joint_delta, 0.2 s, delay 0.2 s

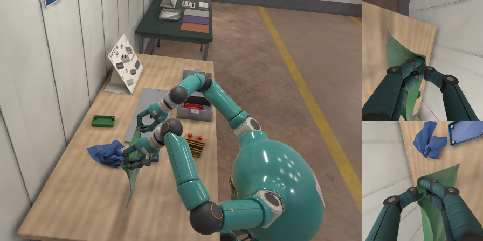R joints 149 63 -81 101 85 -86 -104, 594 -95 286, 65 2 -76, -76 10 -65, 0, tips 0 -4 144, 12 2 145, -12 3 147. L joints 145 70 -73 100 -96 90 67, 601 154 309, 66 -1 -75, 75 9 66, 0, tips 0 -1 143, 12 -5 148, -12 5 143. Torso joints 336. Base. Camera 421 941 1087, 0 -81 -58, -99 -6 8

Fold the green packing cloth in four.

R509490496466505480429500t500526483i500481489m500476486 L490507498498501494436500t500476482i500526485m500515490 B500500500
